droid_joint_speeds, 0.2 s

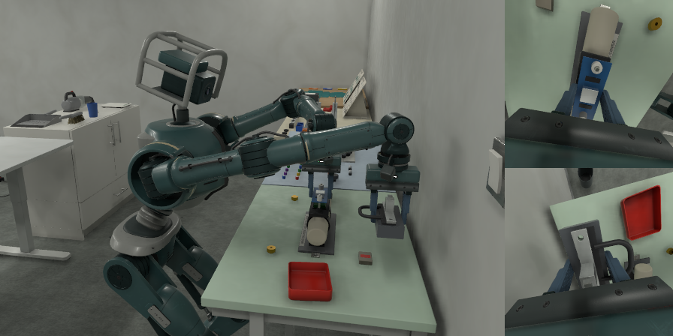R joints 109 19 -102 33 -75 102 -78, 624 -257 181, 1 -1 -100, -100 -4 -1, 55. L joints 114 14 -102 88 -66 86 -17, 448 11 127, 0 0 -100, -100 -4 0, 43. Torso joints 252. Base. Camera 537 -1246 598, -22 93 -30, 97 23 0

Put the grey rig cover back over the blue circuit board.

[0.00, 0.00, 0.00, 0.00, 0.00, 0.00, 0.00, 0.54, -0.08, 0.00, -0.05, 0.05, -0.08, -0.09, 0.03, 0.64, 0.000, 0.000, 0.000, 0.00]
